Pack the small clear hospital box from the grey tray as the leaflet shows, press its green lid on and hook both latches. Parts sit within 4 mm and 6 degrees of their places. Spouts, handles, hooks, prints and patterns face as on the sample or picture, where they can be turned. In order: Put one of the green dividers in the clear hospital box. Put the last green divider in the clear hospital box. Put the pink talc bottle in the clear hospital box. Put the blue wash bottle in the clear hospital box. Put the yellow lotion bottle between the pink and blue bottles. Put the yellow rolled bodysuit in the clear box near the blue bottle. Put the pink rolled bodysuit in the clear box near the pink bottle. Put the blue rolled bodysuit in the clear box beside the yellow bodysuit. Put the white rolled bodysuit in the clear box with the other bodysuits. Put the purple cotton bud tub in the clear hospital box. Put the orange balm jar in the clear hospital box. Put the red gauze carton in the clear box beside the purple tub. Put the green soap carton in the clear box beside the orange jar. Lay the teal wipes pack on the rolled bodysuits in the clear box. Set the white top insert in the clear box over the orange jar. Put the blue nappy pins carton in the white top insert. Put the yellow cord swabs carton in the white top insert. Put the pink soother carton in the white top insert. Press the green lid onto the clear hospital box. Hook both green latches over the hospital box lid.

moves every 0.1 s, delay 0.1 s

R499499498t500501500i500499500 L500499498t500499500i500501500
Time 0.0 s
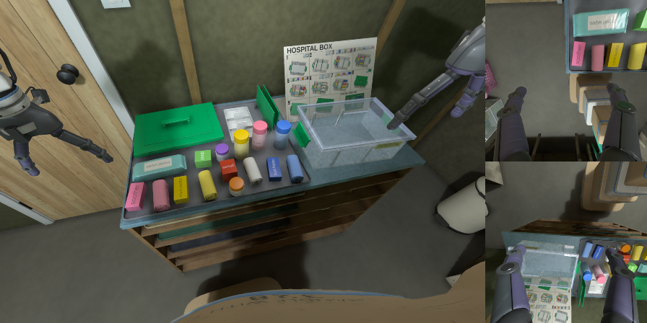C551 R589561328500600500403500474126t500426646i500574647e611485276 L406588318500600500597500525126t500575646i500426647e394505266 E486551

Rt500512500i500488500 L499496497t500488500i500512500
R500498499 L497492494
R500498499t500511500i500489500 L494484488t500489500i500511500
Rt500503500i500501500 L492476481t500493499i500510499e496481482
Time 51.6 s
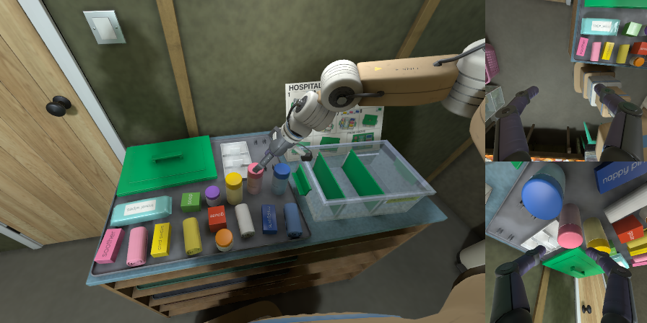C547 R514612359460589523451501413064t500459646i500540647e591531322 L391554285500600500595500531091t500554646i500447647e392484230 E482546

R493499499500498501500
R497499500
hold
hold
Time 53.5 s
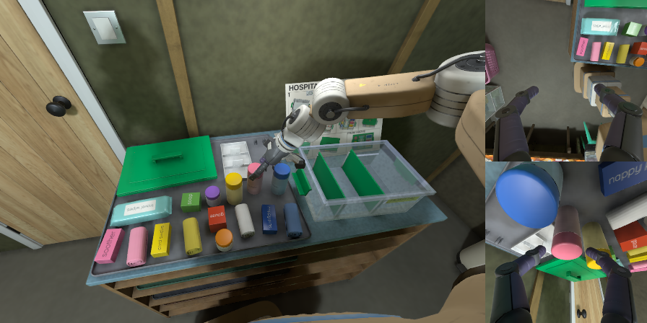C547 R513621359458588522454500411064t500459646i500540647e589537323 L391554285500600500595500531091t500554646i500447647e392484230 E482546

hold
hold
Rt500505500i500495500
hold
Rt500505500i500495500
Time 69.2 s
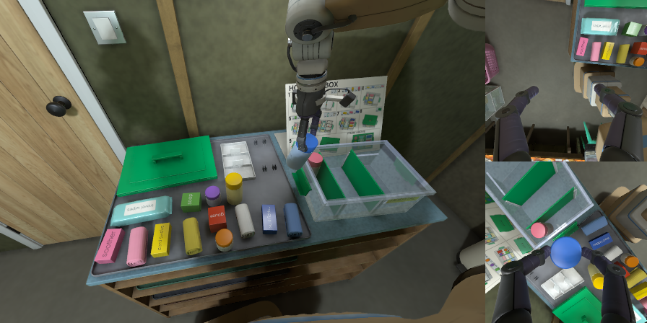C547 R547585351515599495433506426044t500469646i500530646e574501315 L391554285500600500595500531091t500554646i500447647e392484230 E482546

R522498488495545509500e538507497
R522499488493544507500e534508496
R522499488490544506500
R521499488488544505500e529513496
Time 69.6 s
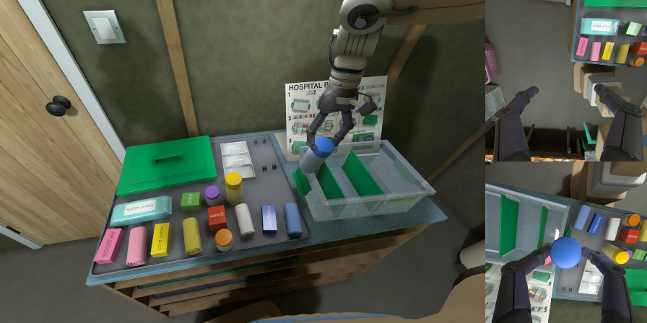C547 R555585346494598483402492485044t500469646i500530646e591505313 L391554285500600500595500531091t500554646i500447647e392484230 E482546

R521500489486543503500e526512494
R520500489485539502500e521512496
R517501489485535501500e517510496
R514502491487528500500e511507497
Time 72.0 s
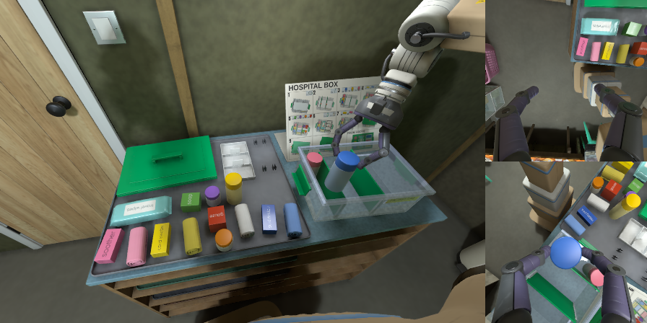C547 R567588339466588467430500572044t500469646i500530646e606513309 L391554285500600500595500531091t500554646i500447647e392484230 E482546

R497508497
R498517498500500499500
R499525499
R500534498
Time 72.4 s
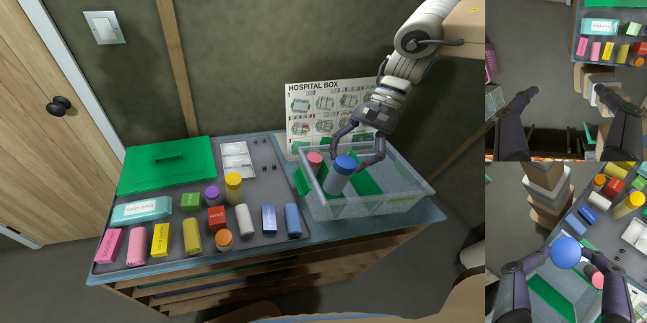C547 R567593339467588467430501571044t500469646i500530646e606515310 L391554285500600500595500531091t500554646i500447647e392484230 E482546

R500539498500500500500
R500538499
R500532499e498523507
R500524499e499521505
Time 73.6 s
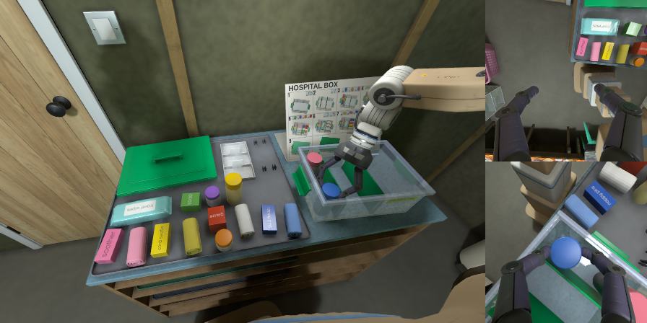C547 R567621339467588467430501571044t500469646i500530646e607534315 L391554285500600500595500531091t500554646i500447647e392484230 E482546

hold
Rt500509498i500488497
Rt500503499i500496499
Rt500499500i500501500
Rt500497500i500503500
Rt500497500i500503500
hold
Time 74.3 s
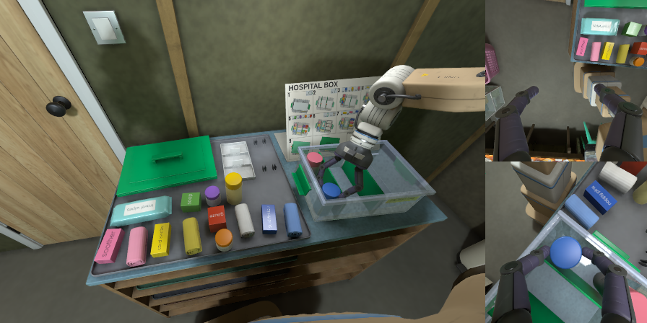C547 R567621339467588467430501571050t500466646i500533647e607534315 L391554285500600500595500531091t500554646i500447647e392484230 E482546

hold
Rt500499500
hold
hold
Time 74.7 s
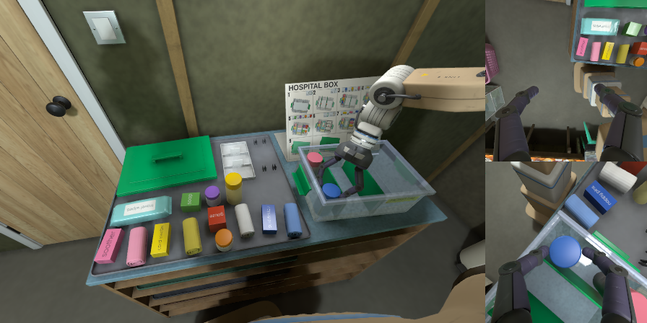C547 R567621339467588467430501571052t500465646i500534646e607534315 L391554285500600500595500531091t500554646i500447647e392484230 E482546

R499493498
R499487498
R500482499
R498479499
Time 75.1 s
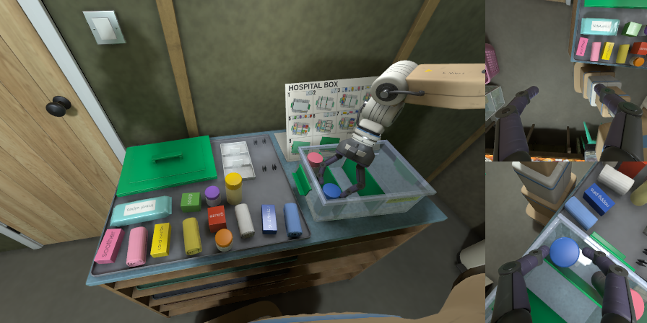C547 R567617339467588467430501571052t500465646i500534646e607532314 L391554285500600500595500531091t500554646i500447647e392484230 E482546

R492482499501500499500i500501500
R484487500502500498500t500495500i500506500
R471491502503501496500
R460495503505501494500
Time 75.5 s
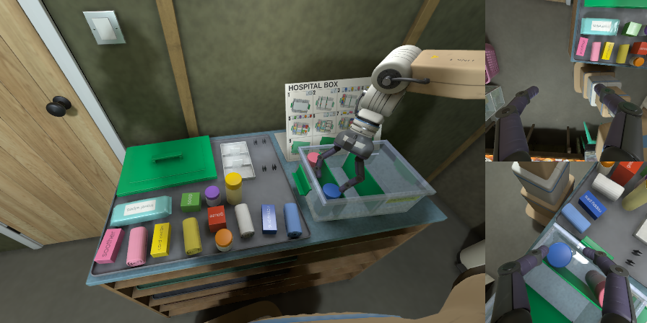C547 R559611340470590470431501572060t500461646i500538647e605529315 L391554285500600500595500531091t500554646i500447647e392484230 E482546

R449497505507501492500t500498500i500503500e468493516
R440498506508502492500e455493519
R437499506508502492500e447493518
R436500506509502492500
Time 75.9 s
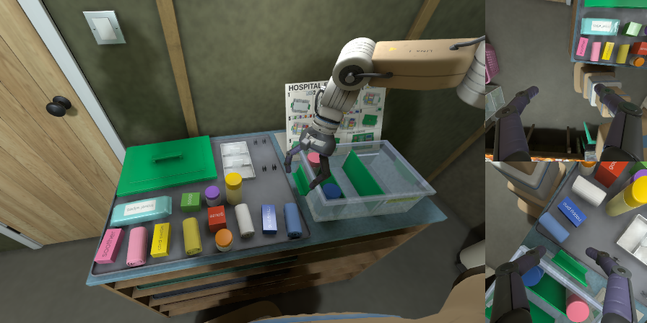C547 R535611343481596480432502573064t500459646i500540647e587526322 L391554285500600500595500531091t500554646i500447647e392484230 E482546

R438499506509502492500
R438499506509502492500
R445500505508502492500
R452500504507501494500
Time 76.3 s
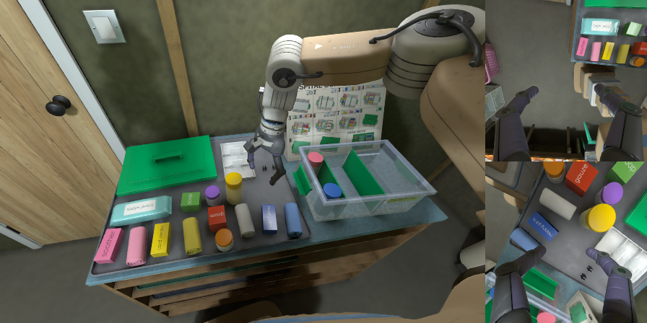C547 R512611346492599491434502575064t500459646i500540647e566525325 L391554285500600500595500531091t500554646i500447647e392484230 E482546

R464500503506501496500
R473500502505501497500
R483499501503501498500
R489499501502500498500
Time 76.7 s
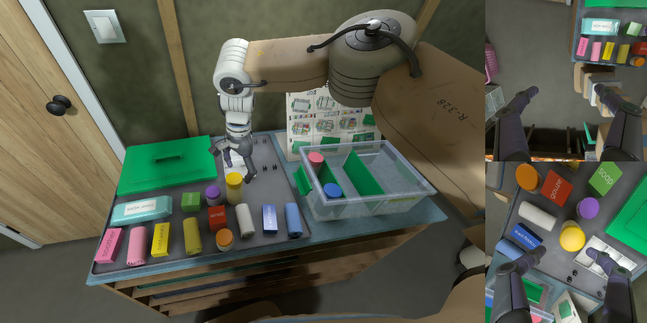C547 R496612347499600499436501577064t500459646i500540647e541526319 L391554285500600500595500531091t500554646i500447647e393484230 E482546

R495499500502500499500
R498499499
hold
hold
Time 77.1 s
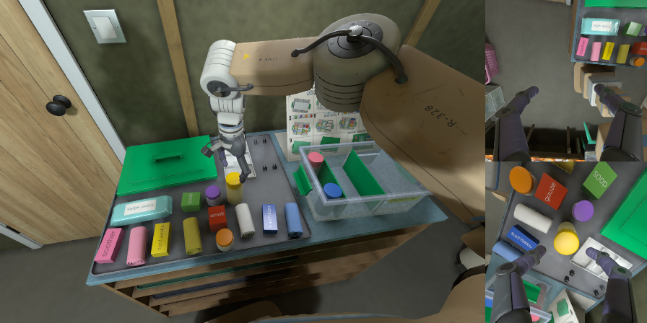C547 R494612348500600500436500577064t500459646i500540647e537526318 L391554285500600500595500531091t500554646i500447647e393484230 E482546

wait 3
R503499499
R504499499
hold
hold
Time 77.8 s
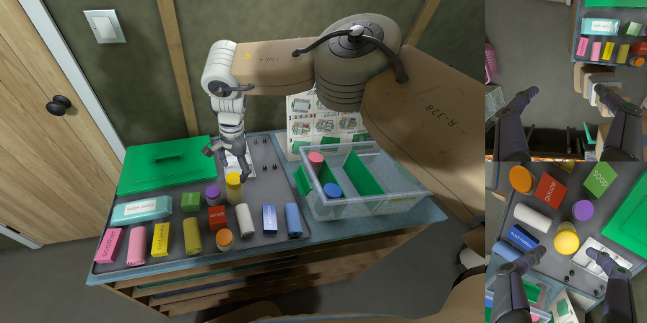C547 R495612348500600500436500577064t500459646i500540647e538526318 L391554285500600500595500531091t500554646i500447647e393484230 E482546

hold
R502503499
R502508499
R502513499
R501516499
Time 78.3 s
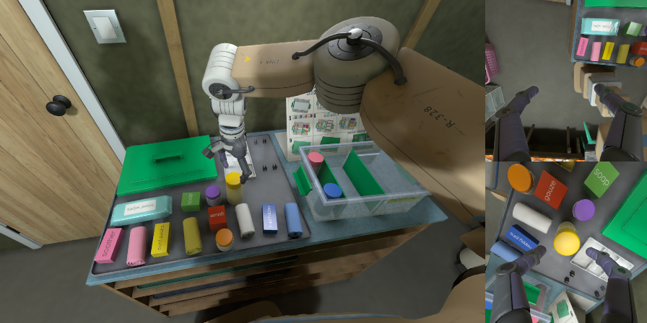C547 R495614348500600500436500577064t500459646i500540647e538529319 L391554285500600500595500531091t500554646i500447647e393484230 E482546

R501514498
R502509498
R502505499
R502502499
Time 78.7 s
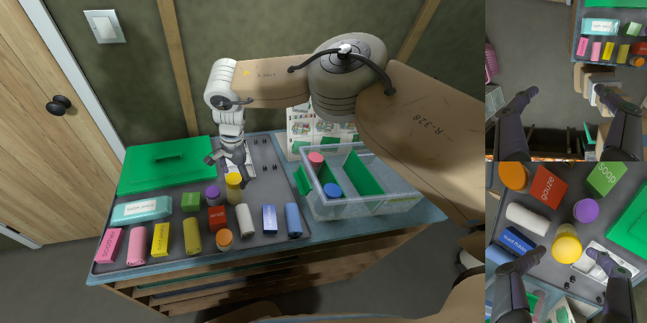C547 R495620348500600500436500577064t500459646i500540647e537532319 L391554285500600500595500531091t500554646i500447647e393484230 E482546

hold
hold
Rt500505500i500495500
hold
Ri500495500
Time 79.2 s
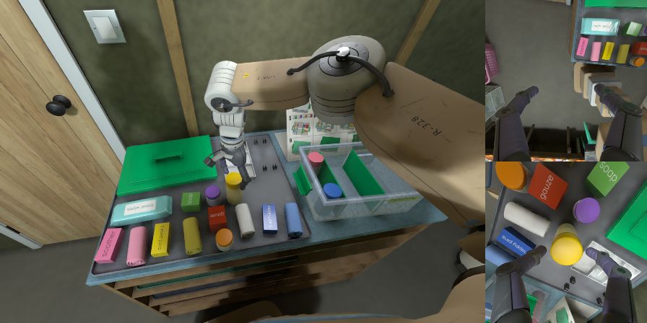C547 R495621348500600500436500577058t500463646i500538647e537532319 L391554285500600500595500531091t500554646i500447647e393484230 E482546

Rt500505500i500495500
Rt500505500i500495500
Ri500495500
Rt500504500i500495500
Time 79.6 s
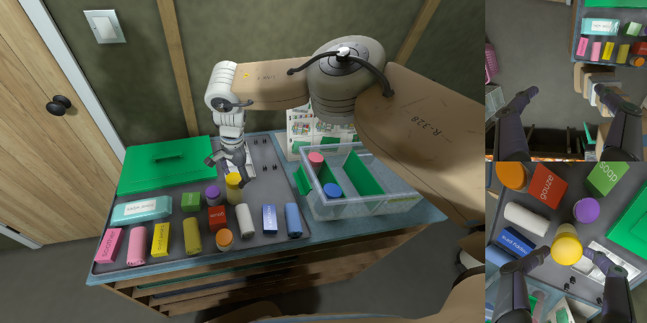C547 R495621348500600500436500577048t500468646i500533647e537532319 L391554285500600500595500531091t500554646i500447647e393484230 E482546

Rt500504500i500501500
Ri500494499
Rt500507498i500488497
Rt500510497i500481495
hold
Rt500511498
Ri500483496
hold
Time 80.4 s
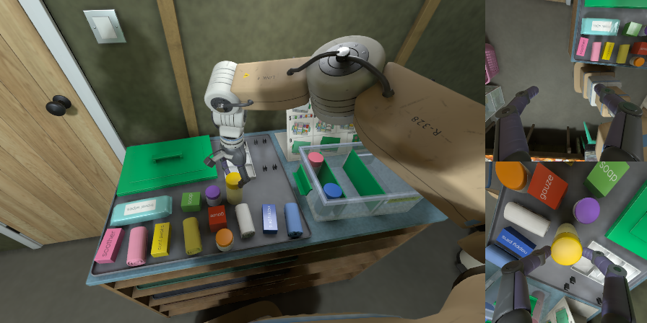C547 R495621348500600500436500577044t500470646i500531646e537532319 L391554285500600500595500531091t500554646i500447647e393484230 E482546

R502498498
R502493499
R502485499
R502473499e499482497
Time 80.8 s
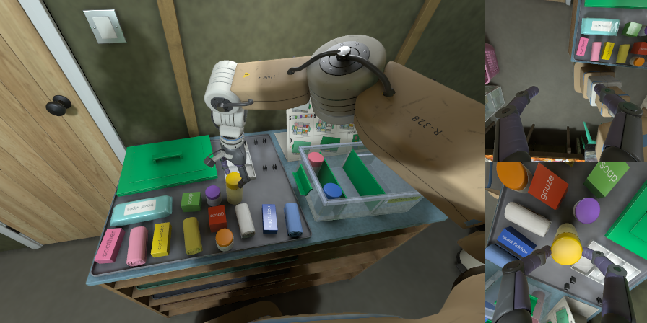C547 R495619348500600500436500577044t500470646i500531646e538531319 L391554285500600500595500531091t500554646i500447647e393484230 E482546

R503461499e501474496
R510454500500502500500e506468495
R519453502499504500500e513465495
R532459506499507500500e524469498
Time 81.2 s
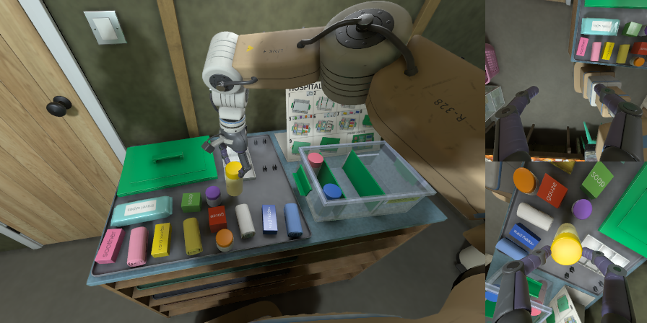C547 R497603349500600501437500578044t500470646i500531646e542517318 L391555285500600500595500531091t500554646i500447647e393484230 E482546

R544468509500510500500e534477502
R555477512500512500500e542483504
R561485513499514500500e544486501
R564488513499515500500e543490499
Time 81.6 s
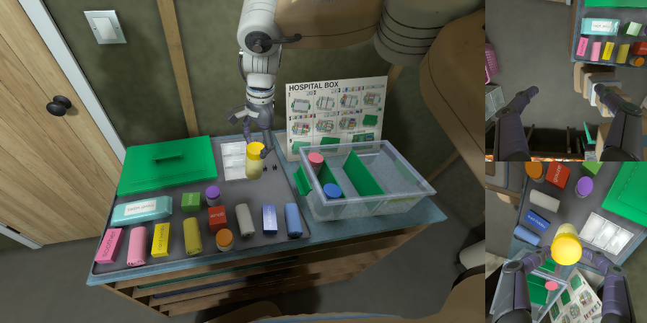C547 R513592353500600501448499585044t500470646i500531646e556510319 L391554285500600500595500531091t500554646i500447647e392484230 E482546

R564489513500514499500e540495498
R557489512500513499500e532497497
R551490511500511500500e525498497
R541492509500509499500
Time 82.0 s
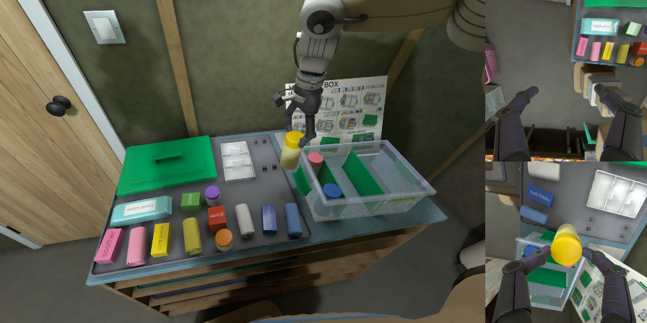C547 R540587359500600500468500595044t500470646i500531646e575506318 L391554285500600500595500531091t500554646i500447647e392484230 E482546

R531493506500507499500
R521494503500505499500
R513496501500503499500
R508497500500502500500
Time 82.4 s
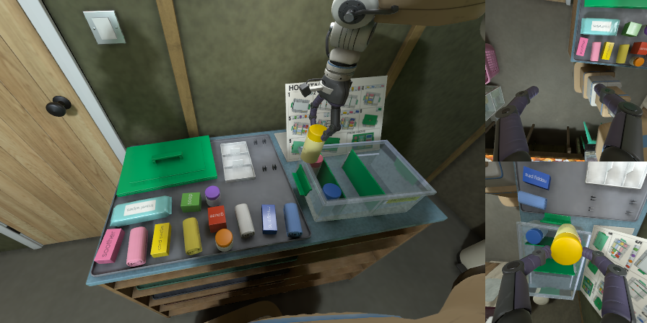C547 R555585363500600499479501598044t500470646i500531646e582506316 L391554285500600500595500531091t500554646i500447647e392484230 E482546

R504497500501501500500
hold
hold
hold
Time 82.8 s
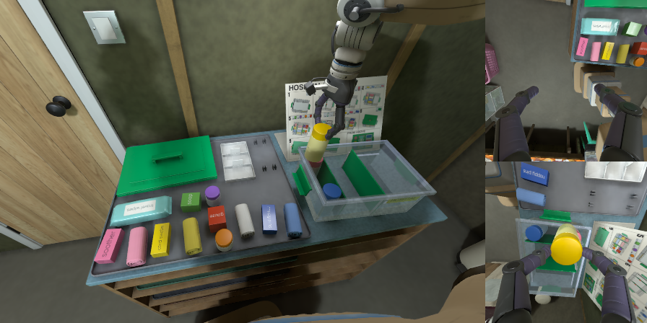C547 R557585364500600500480500598044t500470646i500531646e583506316 L391554285500600500595500531091t500554646i500447647e392484230 E482546

R500498498
hold
R499498498
hold
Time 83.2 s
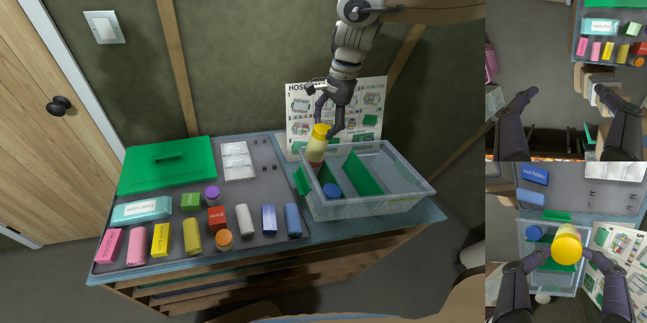C547 R557584363500600500480500598044t500470646i500531646e583506316 L391554285500600500595500531091t500554646i500447647e392484230 E482546

hold
hold
R500498498 B500504497
B501516489
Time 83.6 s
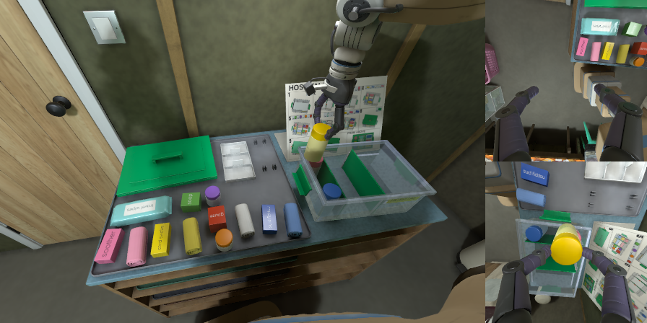C547 R556584363500600500480500598044t500470646i500531646e583506316 L391554285500600500595500531091t500554646i500447647e392484230 E482546

B503532480
B505542474
B505543473
B503536477
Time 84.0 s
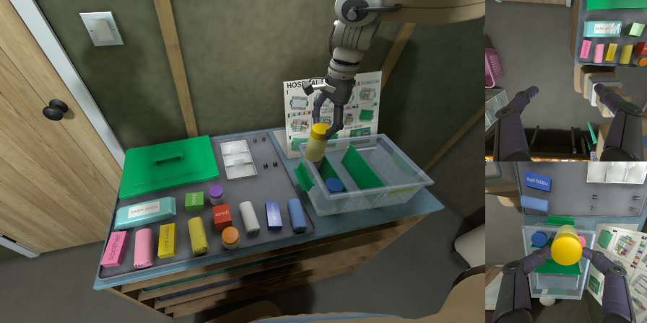C547 R555584363500600500480500598044t500470646i500531646e581506316 L390554285500600500595500531091t500554646i500447647e390485229 E482546

B502524485
R506500499
hold
hold
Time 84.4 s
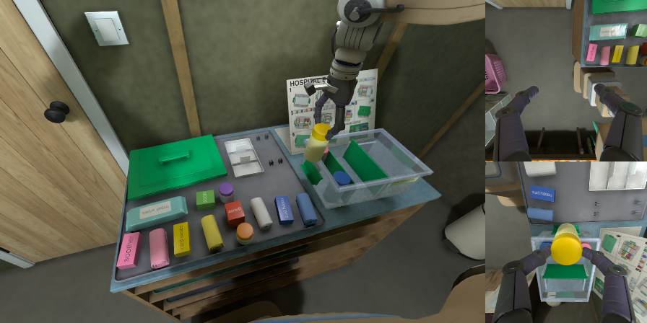C547 R557584364500600500480500598044t500470646i500531646e585506316 L392554285500600500595500531091t500554646i500447647e394484230 E482546

hold
hold
R502498499500503500500 L499500498
R508500500500507500500
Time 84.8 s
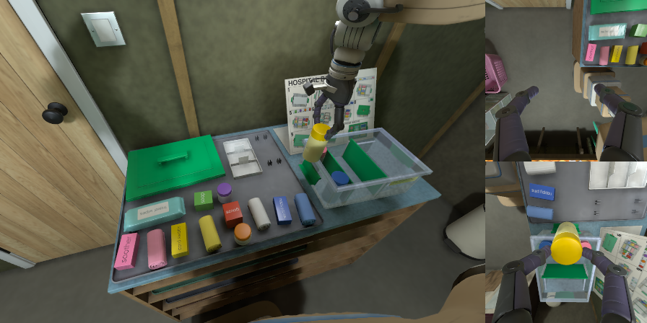C547 R556585363500600500480500598044t500470646i500531646e583506316 L391554285500600500595500531091t500554646i500447647e392484230 E482546

R515502501500512500500 L502498499
R520502502500516500500
R523503503500520500500t500512497i500484497
R523503503500521500500
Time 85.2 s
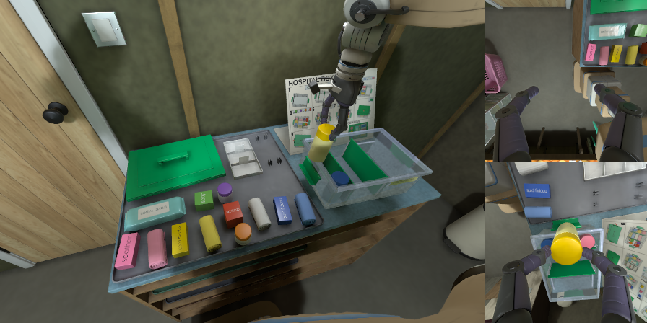C547 R562586365500600500497500600044t500470646i500531646e586507316 L391554285500600500595500531091t500554646i500447647e392484230 E482546

R519502502500518500500
R515501501501514499500
R510500500501509499500
R506499499500505500500
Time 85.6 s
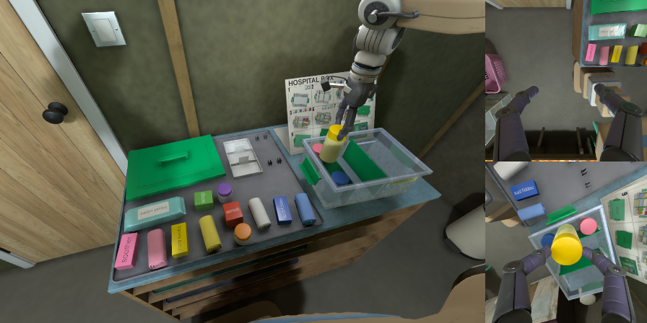C547 R571588366500600500525500597044t500470646i500531647e590510316 L391554285500600500595500531091t500554646i500447647e392484230 E482546

R503498499500503500500
R501498499500502500500
hold
R500498498
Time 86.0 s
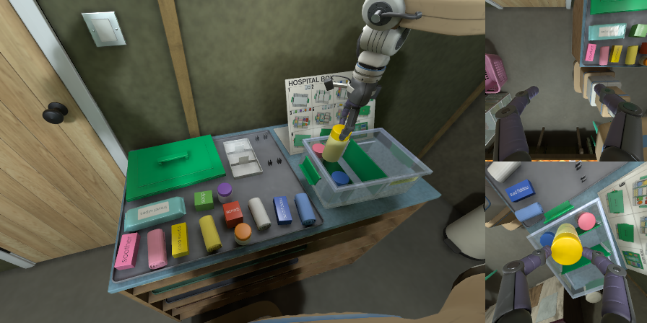C547 R572588367500600500530500595044t500470646i500531647e590511316 L391554285500600500595500531091t500554646i500447647e392484230 E482546

hold
R500498498
hold
hold
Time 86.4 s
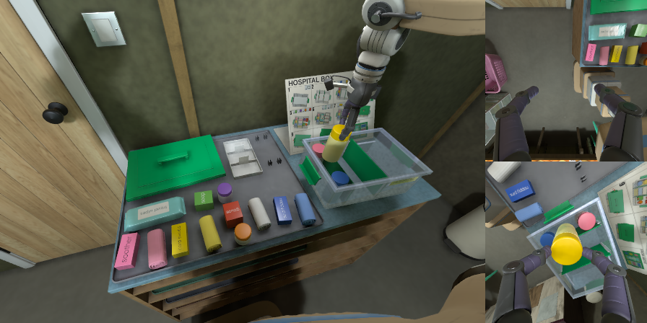C547 R572588367500600500530500595044t500470646i500531647e590511316 L391554285500600500595500531091t500554646i500447647e392484230 E482546

hold
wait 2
R501502498500500499500
R502508498
R501519498
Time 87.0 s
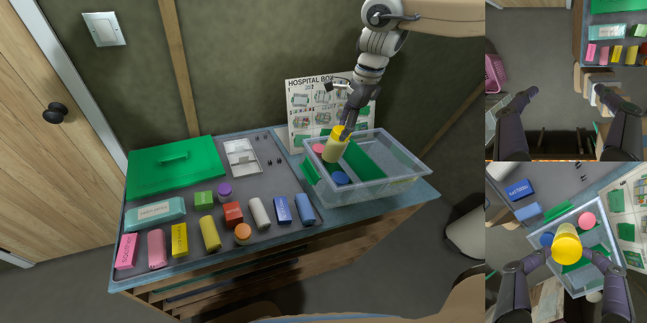C547 R573590367501600500530500595044t500470646i500531647e591512317 L391554285500600500595500531091t500554646i500447647e392484230 E482546

R500528498500500500500
R500536498e501517506
R500539498
R500536498
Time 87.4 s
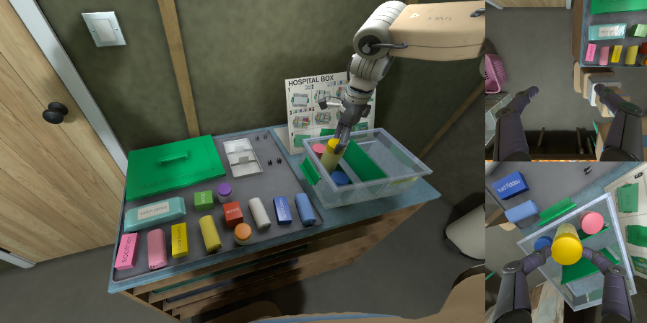C547 R573606367501600499530500595044t500470646i500531647e592519319 L391554285500600500595500531091t500554646i500447647e392484230 E482546

R500531498e501524506
R500523499
R500518499
R500512498
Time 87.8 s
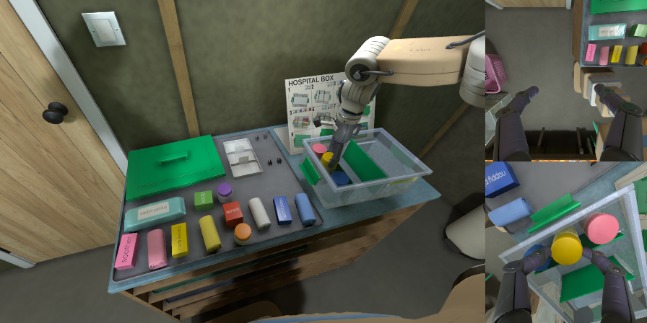C547 R573618367501600499530500595044t500470646i500531647e593527321 L391554285500600500595500531091t500554646i500447647e392484230 E482546

R500507498
R500503498
R499501498e497507502
Re497507502
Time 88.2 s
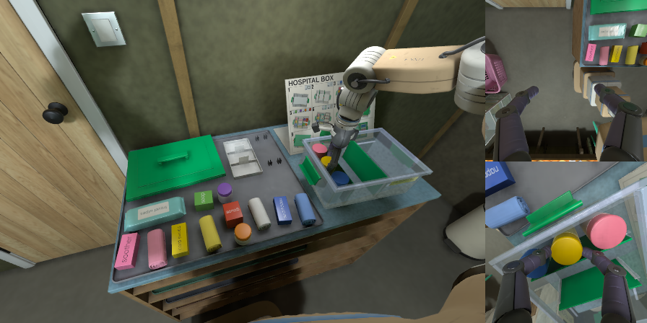C547 R573621367501600500530500595044t500470646i500531647e593530321 L391554285500600500595500531091t500554646i500447647e392484230 E482546

hold
R500498499
hold
hold
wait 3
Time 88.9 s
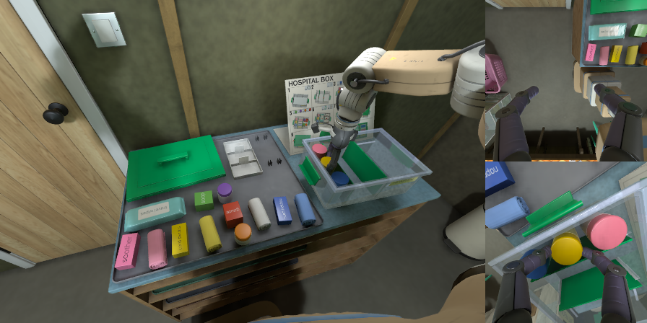C547 R573621367501600500530500595046t500470646i500532647e593531321 L391555285500600500595500531091t500554646i500447647e392484230 E482546

hold
Rt500506499i500491499
Rt500499500i500499500
Rt500498500i500502500
Rt500496500i500504500
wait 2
Rt500498500i500501500
hold
R500496499
R500490499
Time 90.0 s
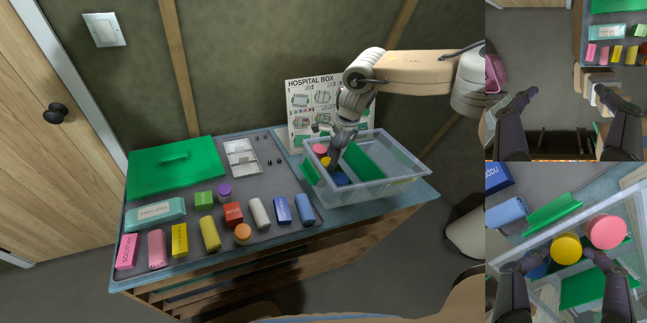C547 R573621367501600500530500595054t500465646i500535647e593531321 L391555285500600500595500531091t500554646i500447647e392484230 E482546

R499485498
R499483497
R494484495500496499500
R487487490500490499500
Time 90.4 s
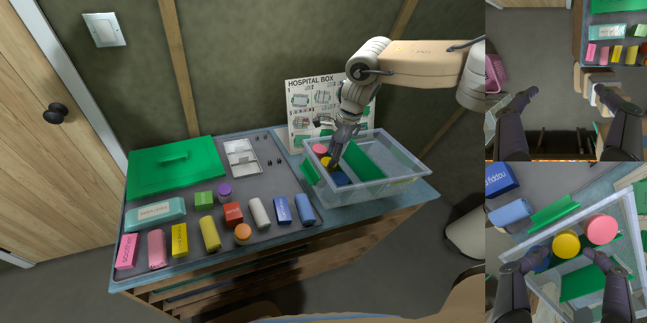C547 R572615366501600500527500596054t500465646i500535647e593527320 L391555285500600500595500531091t500554646i500447647e392484230 E482546

R477490485499482498500
R467491480499476497500
R459492476499471497500
R454493473498466497500e473489505
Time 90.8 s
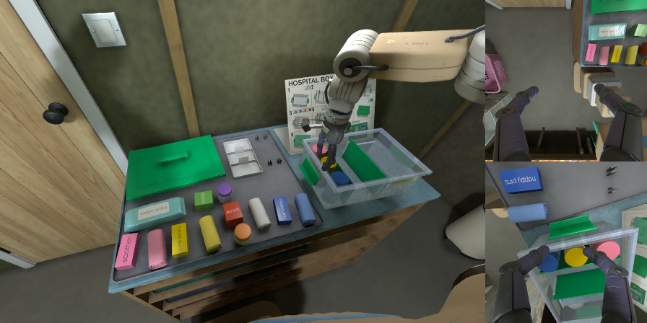C547 R561612360504600500500500600054t500465646i500535647e591525321 L391555285500600500595500531091t500554646i500447647e392484230 E482546

R455495473498467497500e469489505
R462495476498472497500e470491504
R468496480498476498500e471489502
R476497485498482499500e475489500
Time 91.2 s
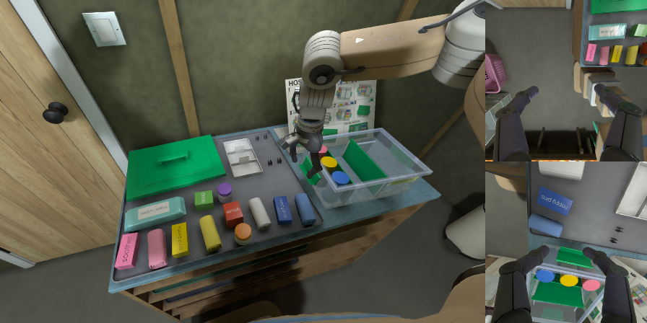C547 R542609349510600501451504587054t500465646i500535647e577518322 L391554285500600500595500531091t500554646i500447647e392484230 E482546

R483497489498487499500
R489498492499491499500
R493498495499495500500
R497498497
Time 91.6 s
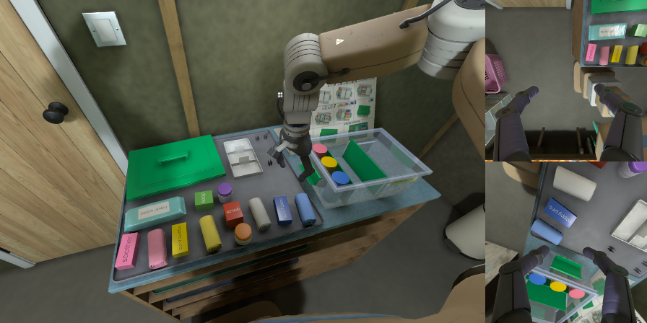C547 R536609345511599501438506579054t500465646i500535647e571516322 L391554285500600500595500531091t500554646i500447647e392484230 E482546

R499499498500499500500
hold
hold
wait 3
R502499499
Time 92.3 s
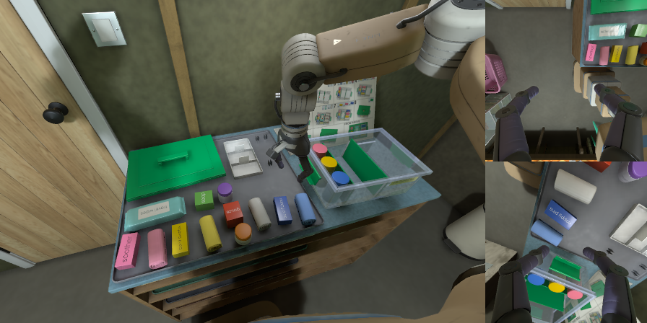C547 R535609345511599501438507578054t500465646i500535647e571516322 L391554285500600500595500531091t500554646i500447647e392484230 E482546

hold
hold
hold
B499499504
B498497517
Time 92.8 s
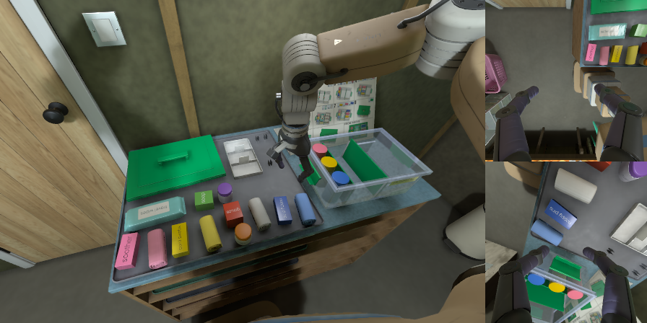C547 R536609345511599501438507578054t500465646i500535647e571516322 L391554285500600500595500531091t500554646i500447647e392484230 E482546

B496495534
R501498498 B494493549
B493491559
B493490562
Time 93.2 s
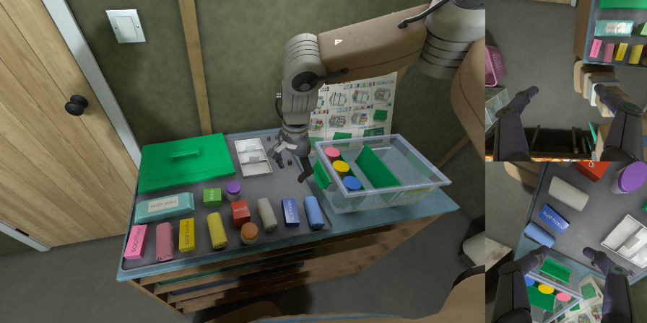C547 R536609345511599501438506578054t500465646i500535647e570516323 L391554285500600500595500531091t500554646i500447647e393484227 E482546

B492490561
B493491552
B495494539
B498497521
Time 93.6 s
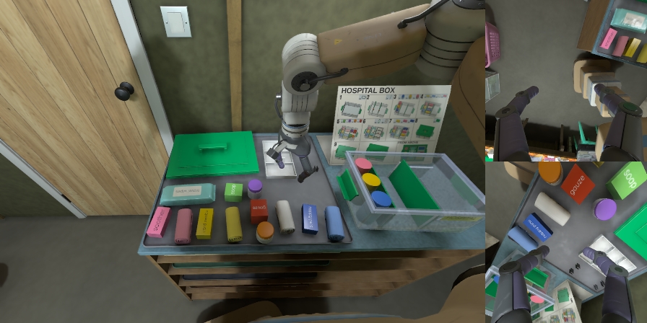C547 R536609345511599501438507578054t500465646i500535647e570516323 L391554285500600500595500531091t500554646i500447647e392484229 E482546

hold
hold
hold
hold
